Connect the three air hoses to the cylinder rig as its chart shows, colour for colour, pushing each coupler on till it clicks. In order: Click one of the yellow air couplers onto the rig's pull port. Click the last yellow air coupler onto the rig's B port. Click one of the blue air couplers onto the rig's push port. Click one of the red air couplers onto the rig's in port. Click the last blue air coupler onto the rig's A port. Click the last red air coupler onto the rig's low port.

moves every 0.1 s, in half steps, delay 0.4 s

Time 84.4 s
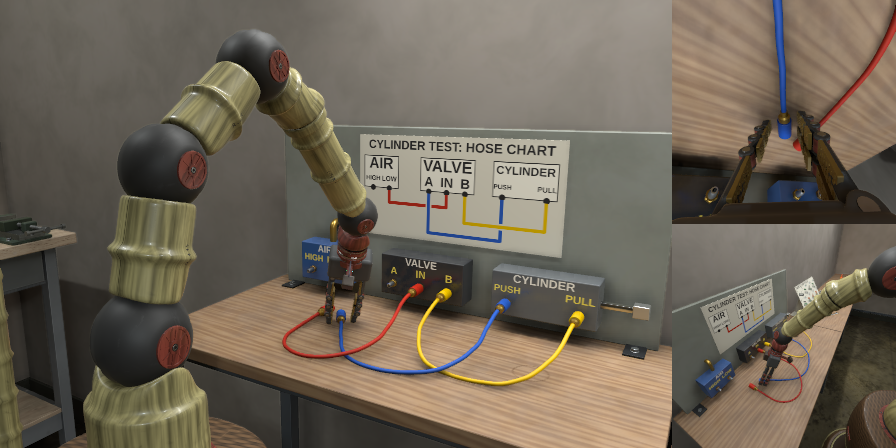C513 R501625575489591541401487502042e466491482

hold
hold
hold
R503502497
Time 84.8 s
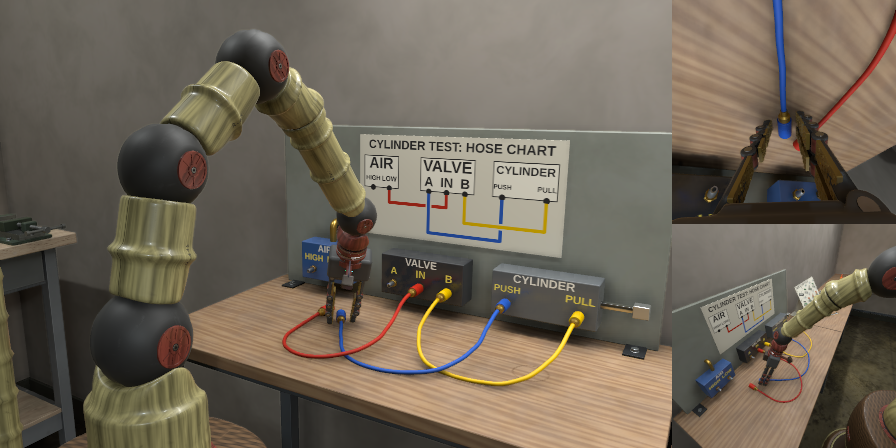C513 R501625575489591541401487502028e466491483

R501502496500500500500
hold
hold
R501498496
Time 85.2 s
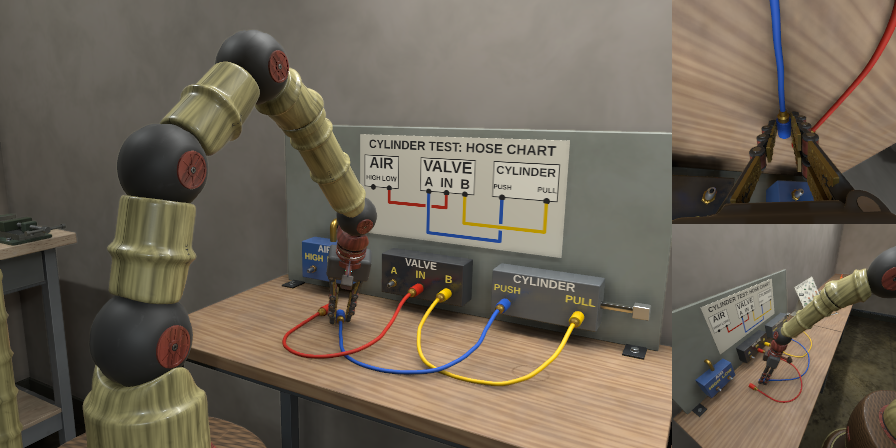C513 R501625575488591541401486502021e466491483

R501482496
R502462494500502500500
R507442494499510497500
R512436492498518495500
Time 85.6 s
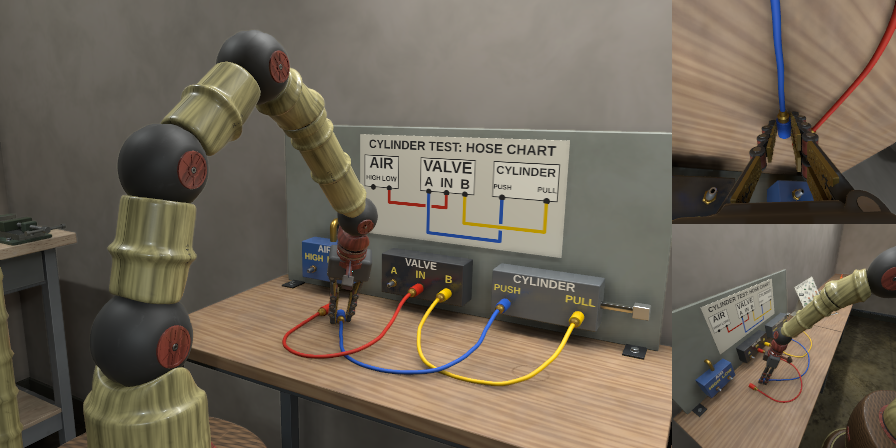C513 R501625575488590541401486502021e466491483

R518442492498526493500
R523454490498532493500
R532464491497534492500
R542472493497534492500
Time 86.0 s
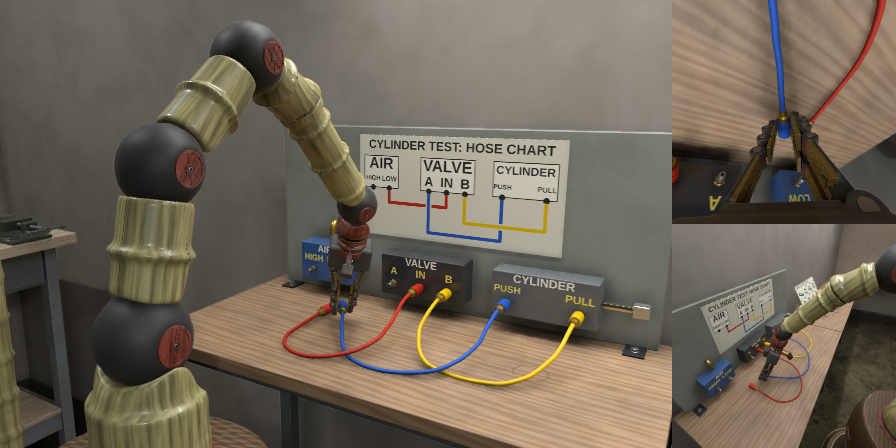C513 R502616574493591541401488509021e462486478

R544486498497536492500
R544496502497536492500
R539504509497532490500
R535506514498526493500
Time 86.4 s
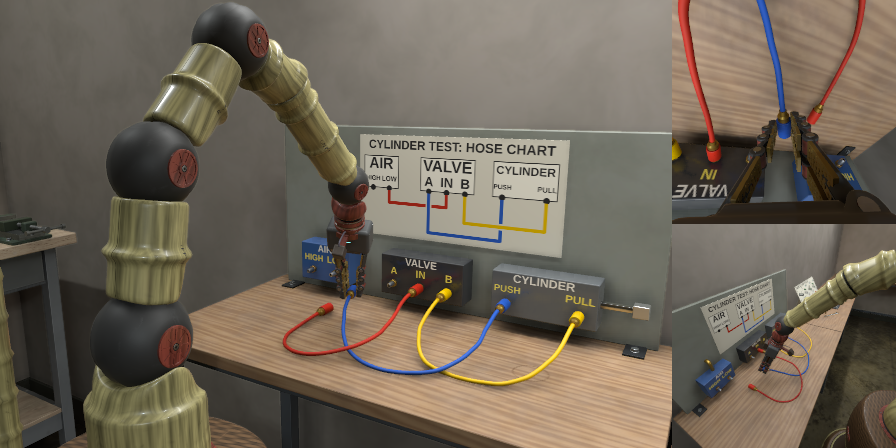C513 R509609573507592539405494532021e459482474

R528508517500518496500
R522506520
R511504511
hold
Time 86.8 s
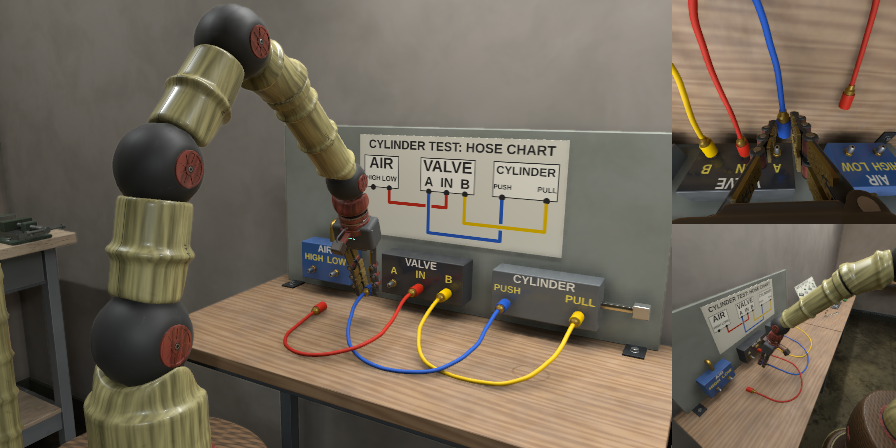C513 R518610575520592534415499552021e460483478

Re507498516
hold
hold
hold
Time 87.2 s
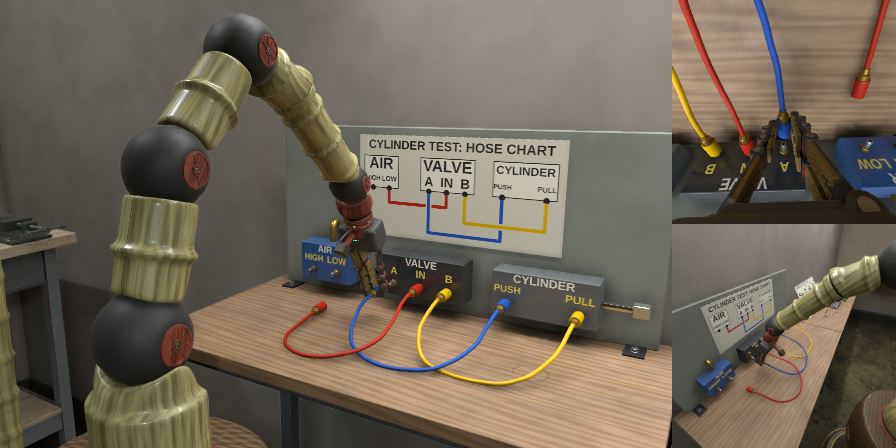C513 R521611578522592534417500555021e461485481

hold
hold
hold
R500496496
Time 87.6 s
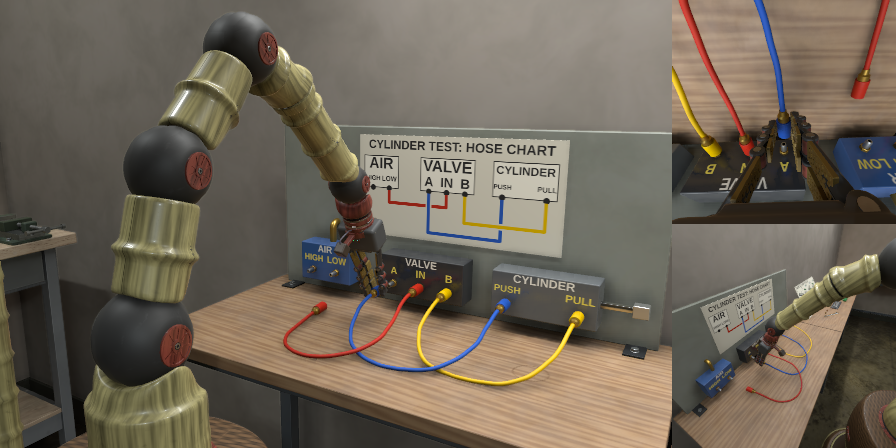C513 R521611577522592534417500555021e461484481

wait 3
R508496507500502500500
R515496517
R519498523500502500500
R519498523501502498500
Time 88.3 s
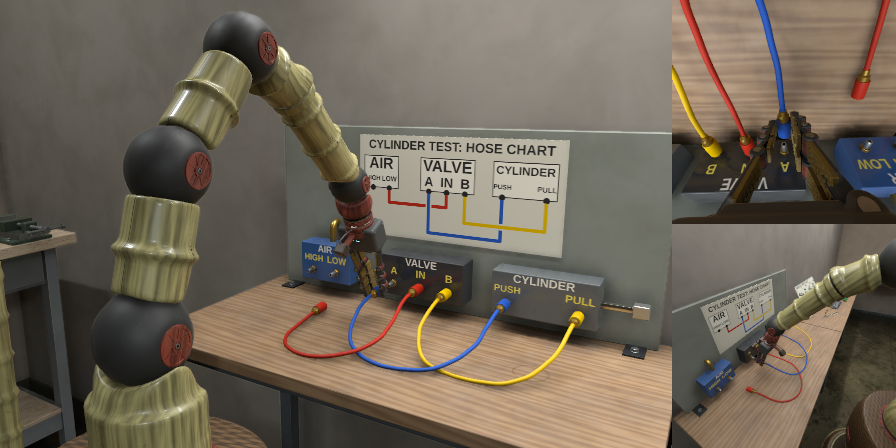C513 R521611577522591534417500555021e461484481

R514496518
R509494514
R509494514
R511496517
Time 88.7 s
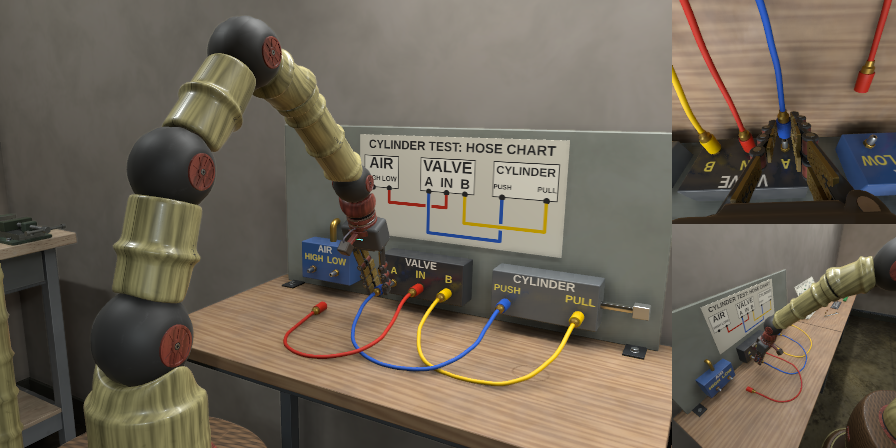C513 R524611581523592533417500556021e464487484

R512498518
R514496520
R515494521
R517494522
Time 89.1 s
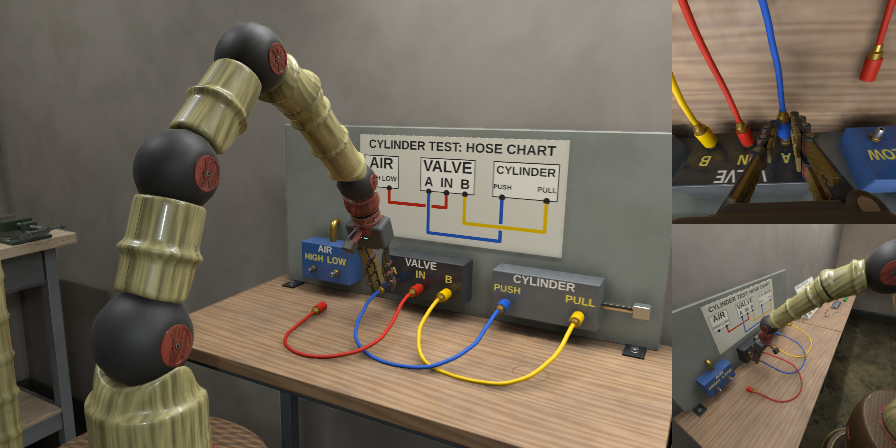C513 R526611585523591533417501556021e465488487

R515496521
hold
R511496515
hold
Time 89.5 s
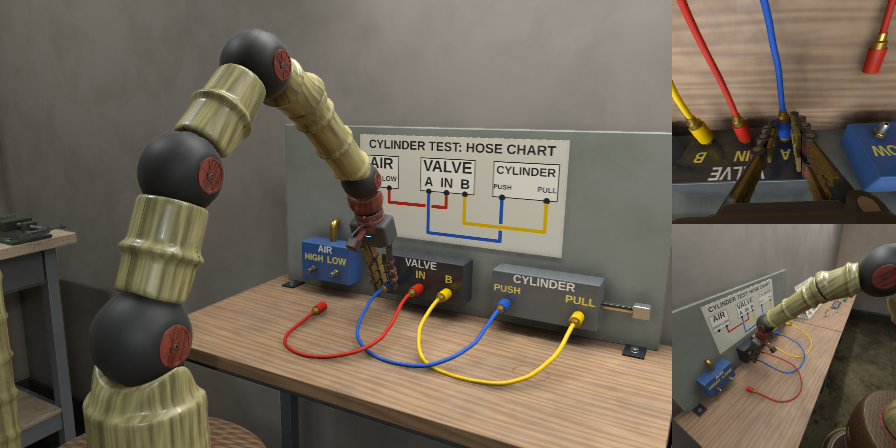C513 R528611587522592532417501556021e467491490

R510496513
R506496507
R501496498
R498496495
